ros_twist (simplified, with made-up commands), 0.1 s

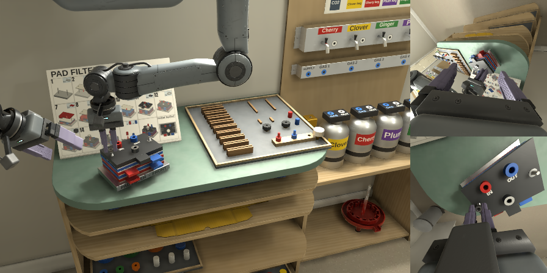R 55 96 121, 0 0 -100, 14 -99 0, 16. L -138 175 244, 41 -54 -73, 35 84 -43, 94. Base. Camera -954 -77 735, 85 -9 -51, -12 -99 -1

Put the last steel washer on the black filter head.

right_twist: {linear: {x: -0.001, y: -0.001, z: -0.031}, angular: {x: 0.00, y: 0.00, z: 0.00}}
right_gripper: {position: 0.015}
left_twist: {linear: {x: 0.000, y: 0.000, z: 0.000}, angular: {x: 0.00, y: 0.00, z: 0.00}}
left_gripper: {position: 0.094}
cmd_vel: {linear: {x: 0.000, y: 0.000}, angular: {z: 0.00}}
